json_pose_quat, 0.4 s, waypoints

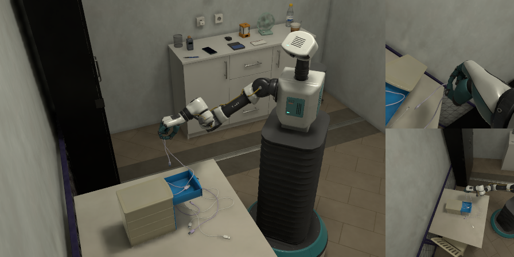R 513 -510 372, 38 -33 -87, 65 -57 50, 0, tips 18 41 107, 19 54 108, 6 44 67, -10 42 60, -22 40 54. Camera 1717 260 1415, -73 -37 -57, -42 90 -5
{"arm": {"position": [0.513, -0.510, 0.372], "rotation": [0.236, 0.879, 0.401, 0.107], "gripper": 0.000, "thumb": [0.018, 0.041, 0.107], "index": [0.019, 0.054, 0.108], "middle": [0.006, 0.044, 0.067], "ring": [-0.010, 0.042, 0.060], "little": [-0.022, 0.040, 0.054]}}

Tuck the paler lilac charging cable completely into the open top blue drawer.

{"arm": {"thumb": [0.018, 0.044, 0.106], "index": [0.019, 0.051, 0.107], "middle": [0.006, 0.044, 0.068], "ring": [-0.010, 0.042, 0.059]}}
